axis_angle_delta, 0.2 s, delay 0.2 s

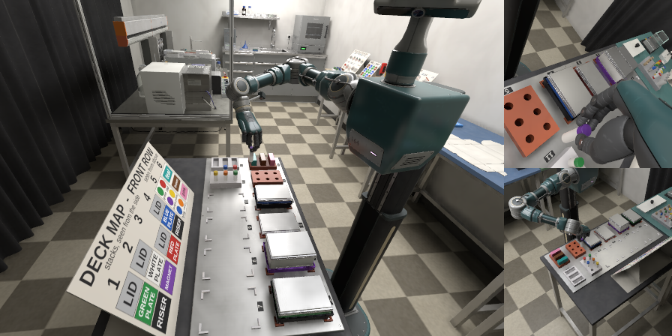R 334 -296 173, 1 -1 -100, -25 97 -1, 8, tips 15 35 124, 24 57 125, 6 59 125, -10 42 56, -22 42 51. Base. Camera 595 481 613, -27 -79 -55, -96 29 5

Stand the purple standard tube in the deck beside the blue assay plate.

position: -6.6 2.6 -4.8; rotation: 0.90 0.43 -0.07 0.5; gripper: 0.0; thumb: 0.2 1.3 -0.4; index: -0.2 -0.7 -0.2; middle: 0.0 -0.7 -0.3; ring: 0.0 0.0 0.0; little: 0.1 -0.1 0.1
base: 0.0 0.0 0.0
